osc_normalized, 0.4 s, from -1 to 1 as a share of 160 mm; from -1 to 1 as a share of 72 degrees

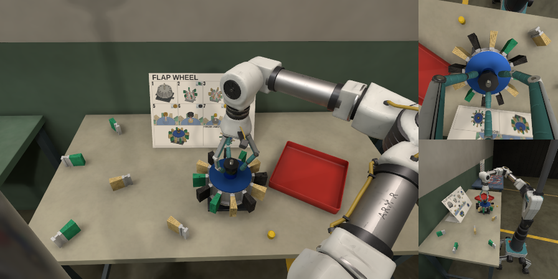R 503 -187 154, 0 0 -100, 40 92 0, 55, tips 0 -34 200, 29 17 199, -29 17 199. Base. Camera -1 -86 752, 72 -4 -69, -5 -100 1

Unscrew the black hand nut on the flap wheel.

[0.000, 0.000, 0.000, 0.000, 0.000, 0.000, 0.51, 0.000, 0.047, 0.000, -0.036, -0.019, 0.000, 0.033, -0.016, 0.000, 0.000, 0.000, 0.000]
